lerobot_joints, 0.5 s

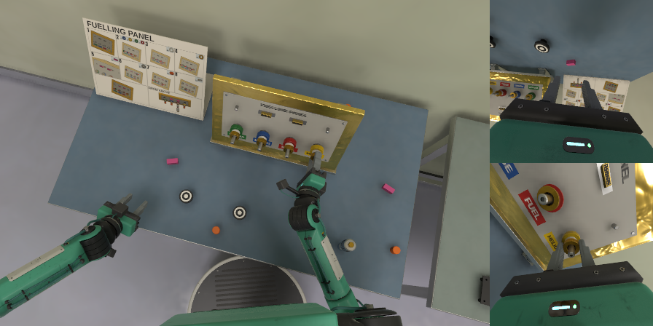R joints -9 10 -18 124 -41 -58 149, 541 -249 182, 89 -32 -31, 22 -30 93, 30. L joints 61 83 -101 131 17 -28 57, 455 314 160, 62 -35 -71, 50 87 1, 44. Torso joints 808. Base. Camera 239 -5 1324, 26 -2 -97, -8 -100 0
{"right_j1.pos": -8.8, "right_j2.pos": 9.6, "right_j3.pos": -17.8, "right_j4.pos": 124.0, "right_j5.pos": -41.4, "right_j6.pos": -57.5, "right_j7.pos": 148.9, "right_grip.pos": 27, "left_j1.pos": 60.7, "left_j2.pos": 83.3, "left_j3.pos": -100.7, "left_j4.pos": 130.9, "left_j5.pos": 17.0, "left_j6.pos": -27.9, "left_j7.pos": 56.7, "left_grip.pos": 40, "t1.pos": 808.0, "forward.pos": 0.0, "left.pos": 0.0, "turn_left.pos": 0.0}

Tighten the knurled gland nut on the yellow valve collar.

{"right_j1.pos": -8.1, "right_j2.pos": 11.9, "right_j3.pos": -19.4, "right_j4.pos": 124.0, "right_j5.pos": -41.6, "right_j6.pos": -58.7, "right_j7.pos": 144.7, "right_grip.pos": 40, "left_j1.pos": 60.7, "left_j2.pos": 83.2, "left_j3.pos": -100.7, "left_j4.pos": 131.0, "left_j5.pos": 16.9, "left_j6.pos": -28.0, "left_j7.pos": 56.9, "left_grip.pos": 40, "t1.pos": 808.4, "forward.pos": 0.0, "left.pos": 0.0, "turn_left.pos": 0.0}
